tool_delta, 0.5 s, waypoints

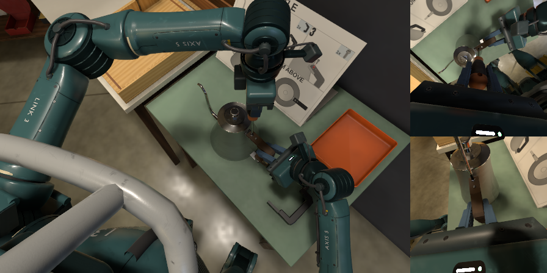R 94 660 238, -52 61 60, 75 0 66, 22. L 57 475 277, 0 100 0, -5 0 -100, 31. Base. Camera 782, -10 91 40, 99 11 0

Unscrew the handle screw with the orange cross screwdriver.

R500500500500500500478 L502503502500500366469 B500500500
